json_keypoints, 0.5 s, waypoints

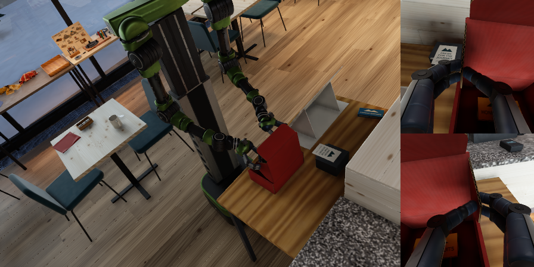R 553 -76 1002, 93 2 -36, 3 -100 0, 0, tips 0 8 140, 12 22 145, -12 24 146. L 528 124 1001, 92 13 -36, 13 -99 0, 0, tips 0 0 143, 12 -15 146, -12 -15 145. Base. Camera 1296 -563 2102, -70 25 -66, 56 77 -30
{"right": {"points": [440.6, -78.5, 1044.4, 552.4, -65.6, 1001.7, 552.9, -85.6, 1001.6], "thumb": [0.0, 7.8, 140.4], "index": [11.5, 22.4, 145.3], "middle": [-11.5, 23.8, 145.5]}, "left": {"points": [416.7, 109.4, 1044.5, 529.0, 114.5, 1001.4, 526.3, 134.3, 1001.4], "thumb": [0.0, 0.0, 142.7], "index": [11.5, -14.9, 146.1], "middle": [-11.5, -15.5, 144.7]}, "base": [0.0, 0.0, 0.000]}

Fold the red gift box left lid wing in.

{"right": {"points": [408.6, -79.8, 1011.4, 519.9, -64.8, 967.9, 520.8, -84.7, 968.0], "thumb": [0.0, 14.3, 136.4], "index": [11.5, 14.7, 143.5], "middle": [-11.5, 17.0, 143.9]}, "left": {"points": [385.3, 98.5, 1011.2, 497.4, 105.9, 967.9, 494.3, 125.7, 967.9], "thumb": [0.0, -9.1, 137.0], "index": [11.5, -1.9, 141.1], "middle": [-11.5, -9.3, 142.5]}, "base": [0.4, 0.4, 0.000]}
